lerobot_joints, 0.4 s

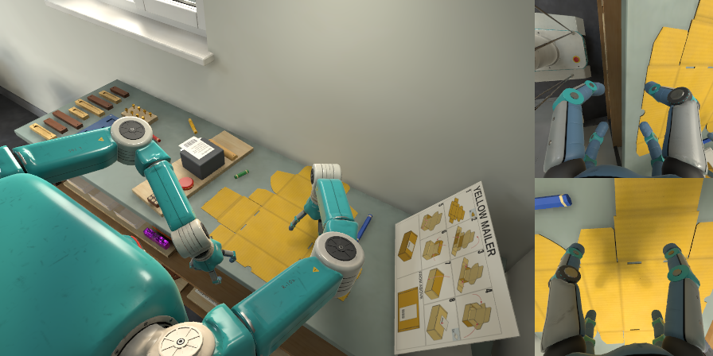R joints 73 34 -72 54 -97 81 84, 588 -231 877, -1 -1 -100, -64 77 0, 126, tips 0 -73 123, 72 0 123, 0 72 123, -72 0 123. L joints 88 6 -95 101 63 -79 -16, 324 -61 864, 30 0 -95, 67 71 21, 74, tips 0 45 123, 42 0 123, 0 -43 123, -42 0 123. Torso joints 476. Base. Camera -2 -419 1699, 59 37 -72, 56 -83 3
{"right_j1.pos": 73.0, "right_j2.pos": 34.1, "right_j3.pos": -72.1, "right_j4.pos": 54.5, "right_j5.pos": -97.0, "right_j6.pos": 80.9, "right_j7.pos": 84.4, "right_grip.pos": 100, "right_thumb_x.pos": 0.0, "right_thumb_y.pos": -72.6, "right_thumb_z.pos": 123.2, "right_index_x.pos": 72.4, "right_index_y.pos": 0.0, "right_index_z.pos": 123.3, "right_middle_x.pos": 0.0, "right_middle_y.pos": 72.4, "right_middle_z.pos": 123.3, "right_ring_x.pos": -72.4, "right_ring_y.pos": 0.0, "right_ring_z.pos": 123.3, "left_j1.pos": 87.8, "left_j2.pos": 6.0, "left_j3.pos": -94.6, "left_j4.pos": 101.2, "left_j5.pos": 63.2, "left_j6.pos": -78.8, "left_j7.pos": -16.1, "left_grip.pos": 59, "left_thumb_x.pos": 0.0, "left_thumb_y.pos": 45.2, "left_thumb_z.pos": 123.3, "left_index_x.pos": 42.4, "left_index_y.pos": 0.0, "left_index_z.pos": 123.3, "left_middle_x.pos": 0.0, "left_middle_y.pos": -42.7, "left_middle_z.pos": 123.3, "left_ring_x.pos": -42.4, "left_ring_y.pos": 0.0, "left_ring_z.pos": 123.3, "t1.pos": 476.2, "forward.pos": 0.0, "left.pos": 0.0, "turn_left.pos": 0.0}

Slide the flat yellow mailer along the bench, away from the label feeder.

{"right_j1.pos": 73.1, "right_j2.pos": 30.0, "right_j3.pos": -72.5, "right_j4.pos": 47.3, "right_j5.pos": -97.3, "right_j6.pos": 78.8, "right_j7.pos": 78.2, "right_grip.pos": 100, "right_thumb_x.pos": 0.0, "right_thumb_y.pos": -72.5, "right_thumb_z.pos": 123.2, "right_index_x.pos": 72.3, "right_index_y.pos": 0.0, "right_index_z.pos": 123.3, "right_middle_x.pos": 0.0, "right_middle_y.pos": 72.3, "right_middle_z.pos": 123.3, "right_ring_x.pos": -72.3, "right_ring_y.pos": 0.0, "right_ring_z.pos": 123.3, "left_j1.pos": 87.7, "left_j2.pos": 4.9, "left_j3.pos": -95.2, "left_j4.pos": 100.5, "left_j5.pos": 62.0, "left_j6.pos": -78.9, "left_j7.pos": -15.2, "left_grip.pos": 60, "left_thumb_x.pos": 0.0, "left_thumb_y.pos": 44.2, "left_thumb_z.pos": 123.3, "left_index_x.pos": 44.4, "left_index_y.pos": 0.0, "left_index_z.pos": 123.5, "left_middle_x.pos": 0.0, "left_middle_y.pos": -44.4, "left_middle_z.pos": 123.5, "left_ring_x.pos": -44.4, "left_ring_y.pos": 0.0, "left_ring_z.pos": 123.5, "t1.pos": 476.2, "forward.pos": -0.1, "left.pos": 0.0, "turn_left.pos": 0.0}
